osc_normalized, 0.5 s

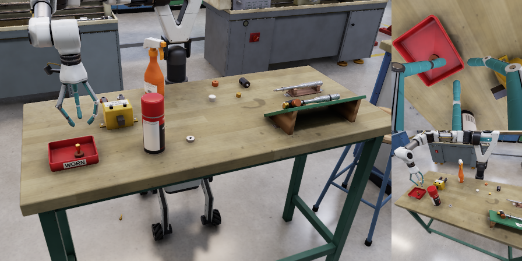R 582 -509 1089, 1 -1 -100, -53 85 -1, 46, tips 0 -29 199, 25 15 199, -25 15 199. Base. Camera 1678 -504 1714, -79 29 -54, 33 94 3

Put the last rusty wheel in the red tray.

[-0.683, 0.286, 0.061, 0.000, 0.000, 0.000, 0.47, 0.000, 0.000, 0.000, 0.000, 0.000, 0.000, 0.000, 0.000, 0.000, 0.000, 0.000, 0.000]
